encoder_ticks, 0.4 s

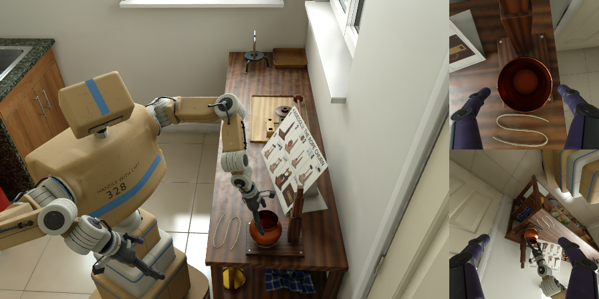R joints 146 50 -115 108 -59 40 6, 400 -221 383, 21 49 -85, -92 39 0, 115, tips 0 -66 146, 0 65 147. L joints 110 16 -124 88 -65 -1 -84, 508 242 135, 30 17 -94, 43 -90 -2, 113, tips 0 65 146, 0 -65 147. Torso joints 473. Base. Camera 909 -586 1273, -43 62 -65, 84 55 -3
3704,2621,736,3282,1380,2501,2119,115,0,-66,146,0,65,147,3304,2234,636,3054,1306,2032,1094,113,0,65,146,0,-65,147,473,0,0,2048

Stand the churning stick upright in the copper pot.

3723,2621,790,3395,1346,2365,2417,115,0,-66,146,0,66,147,3408,2329,693,3176,1209,2058,1272,80,0,51,146,0,-44,147,473,0,0,2048
